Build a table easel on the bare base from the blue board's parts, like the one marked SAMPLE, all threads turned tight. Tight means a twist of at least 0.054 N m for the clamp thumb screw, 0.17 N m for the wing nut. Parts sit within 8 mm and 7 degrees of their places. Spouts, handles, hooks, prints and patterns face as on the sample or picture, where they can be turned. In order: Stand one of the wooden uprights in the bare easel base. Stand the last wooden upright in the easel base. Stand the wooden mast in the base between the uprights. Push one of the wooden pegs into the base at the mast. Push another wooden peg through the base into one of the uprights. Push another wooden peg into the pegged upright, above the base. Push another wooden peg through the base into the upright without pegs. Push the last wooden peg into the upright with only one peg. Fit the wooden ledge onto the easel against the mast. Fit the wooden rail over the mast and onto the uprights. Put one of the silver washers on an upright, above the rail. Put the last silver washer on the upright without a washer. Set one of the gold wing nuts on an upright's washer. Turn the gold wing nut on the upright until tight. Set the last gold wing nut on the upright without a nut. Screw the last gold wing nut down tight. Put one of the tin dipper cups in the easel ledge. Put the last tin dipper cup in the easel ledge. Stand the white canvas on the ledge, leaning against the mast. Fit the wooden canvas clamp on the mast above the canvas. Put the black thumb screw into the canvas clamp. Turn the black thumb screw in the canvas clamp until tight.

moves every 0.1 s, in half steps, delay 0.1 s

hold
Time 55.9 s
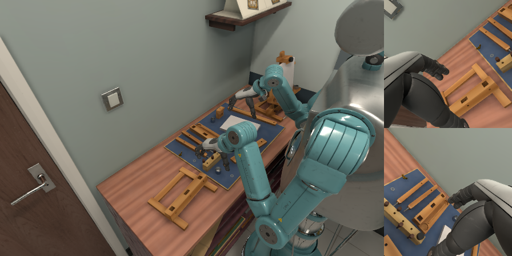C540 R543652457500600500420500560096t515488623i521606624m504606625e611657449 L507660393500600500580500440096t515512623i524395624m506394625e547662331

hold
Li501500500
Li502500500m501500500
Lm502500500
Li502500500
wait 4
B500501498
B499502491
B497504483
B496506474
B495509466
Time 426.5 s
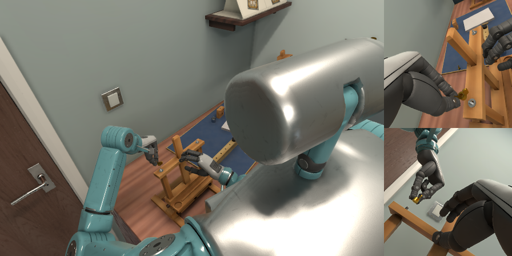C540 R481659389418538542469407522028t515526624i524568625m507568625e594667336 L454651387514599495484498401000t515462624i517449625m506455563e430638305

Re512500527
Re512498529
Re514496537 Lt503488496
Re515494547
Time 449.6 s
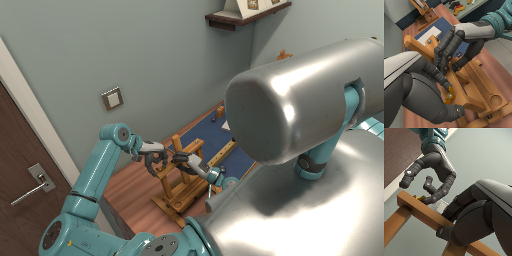C540 R471663394417536543470407521008t513536624i520558625m507559625e589665357 L457657382508598481434491425018t515476625i515429626m506457574e422624307

L498502498504530496500
L496502498504532498500i501503499
L496500498504532498500
L496500500504530496500
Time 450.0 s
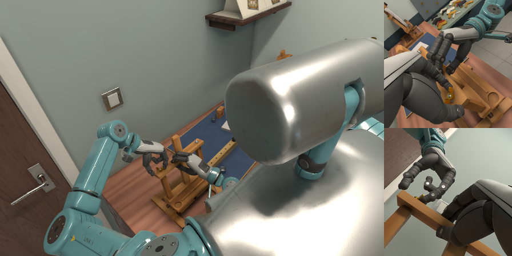C540 R471663394417536543470407521008t513536624i520558625m507559625e589665357 L457657382506598483419495442018t515476625i515429626m506457574e423624310

L496500500504530496500i500503499
L496500498504530496500
L498502498502526498500
Ri500481492m498482491 L498500500502520498500
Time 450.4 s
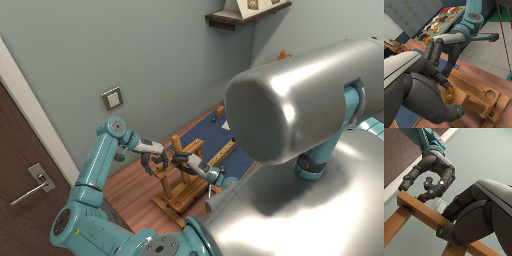C540 R471663394417536543470407521008t513536624i520558625m507559625e589665357 L456657382506599485408499461018t515476625i515429626m506457574e425623314

L498500500502516498500i501504499
L496500500500512498500
L498500500500506500500
Ri498483493m504481490
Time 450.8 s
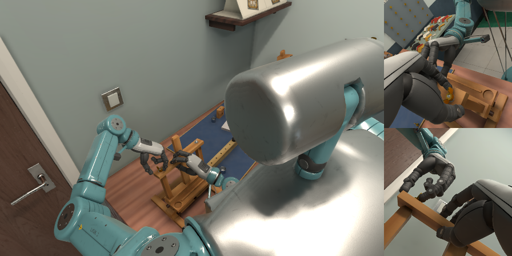C540 R471663394417536543470407521008t512535624i523558625m501559625e589665357 L456657382505599485404501471018t515476625i515429625m506457574e426623317

hold
Li501504499
Rt500527488m497483491
L498502500500502500500
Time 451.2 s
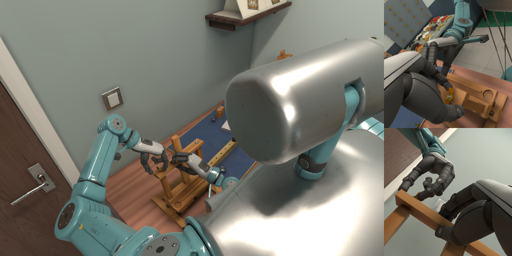C540 R471663394417536543470407521008t515535624i526558625m510558625e589665357 L456657382505599485404500471017t515476625i515430625m506457574e427623317

L498500502500508498500
L496500502502514498500i500504500
L496500498502518498500
L494500494502520498500
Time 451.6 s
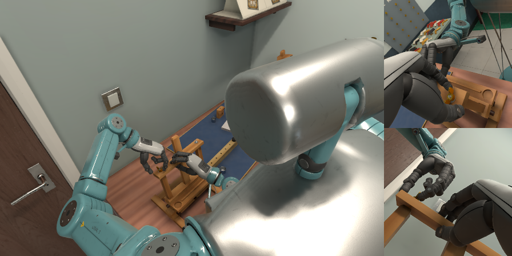C540 R471663394417536543470407521008t514535624i526558625m508559625e589665357 L456657382505599486402502478018t515476625i515430625m506457574e427622318

L492502494502522496500
L490502495504520498500
Rt501527488 L490502497502516498500
L492502496500514500500
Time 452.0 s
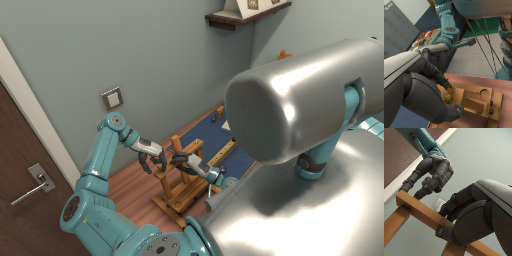C540 R471663394417536543470407521008t515535624i526558625m508559625e589665357 L454657382505599488400504492018t515476625i514428626m506457574e428621320

L492502496500510500500i502507499
L492502496500508500500i502508499
Li502509499
Rt502527488i495482492 L496502498i502510498
